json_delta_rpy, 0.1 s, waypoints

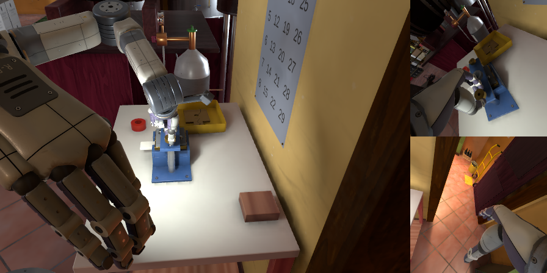R 624 -35 399, 0 0 -100, 100 0 0, 96, tips 15 -12 123, 21 106 124, 4 106 125, -13 107 122, -28 104 102. L 448 436 135, -1 3 -100, 52 -86 -3, 22, tips 16 -30 124, 24 -65 125, 6 -67 125, -10 -43 56, -22 -42 51. Base. Camera 785 -161 598, -30 77 -56, 92 38 3

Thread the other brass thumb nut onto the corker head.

{"right": {"position": {"x": -0.1, "y": 0.3, "z": 0.1}}, "left": {"position": {"x": -0.1, "y": -0.1, "z": -6.2}, "grip": 0.07, "thumb": {"thumb_x": 0.9, "thumb_y": -21.8, "thumb_z": -8.0}, "index": {"index_x": -1.7, "index_y": 9.3, "index_z": -3.0}, "middle": {"middle_x": 0.1, "middle_y": 12.1, "middle_z": -5.0}, "ring": {"ring_x": -0.3, "ring_y": 0.6, "ring_z": 0.3}, "little": {"little_x": 0.9, "little_y": 0.7, "little_z": 1.3}}, "base": {"forward": 0.1, "left": 0.0, "turn_left": -0.1}}
